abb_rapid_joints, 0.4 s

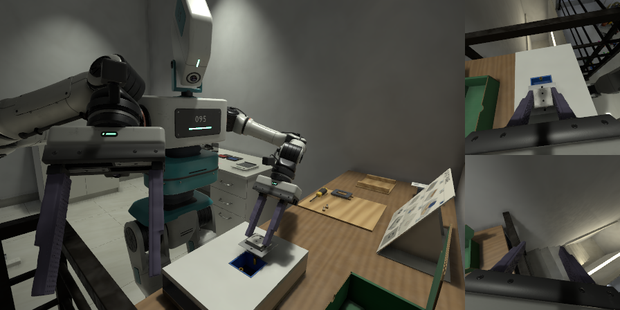R joints 86 71 -67 107 -122 91 60, 553 -457 1119, 56 -32 -76, -50 -87 0, 88. L joints 71 28 -77 98 -94 64 -24, 456 -45 935, 2 -56 -83, -100 -2 -1, 47. Torso joints 391. Base. Camera 784 -521 1296, -66 72 -23, 73 68 4
T_ROB_R: MoveAbsJ [86.5,70.5,-66.8,106.9,-121.6,90.9,60.1], vmax, fine, tool0;
T_ROB_R: g_MoveTo 88.0;
T_ROB_L: MoveAbsJ [70.7,27.9,-77.3,98.0,-93.5,63.7,-24.0], vmax, fine, tool0;
T_ROB_L: g_MoveTo 47.0;
Set_torso [390.9];
Set_base [0.0,0.0,0.0];

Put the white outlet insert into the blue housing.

T_ROB_R: MoveAbsJ [86.4,70.6,-66.8,106.8,-121.5,90.8,60.0], vmax, fine, tool0;
T_ROB_L: MoveAbsJ [71.0,25.1,-77.8,95.9,-94.3,63.6,-22.9], vmax, fine, tool0;
T_ROB_L: g_MoveTo 37.0;
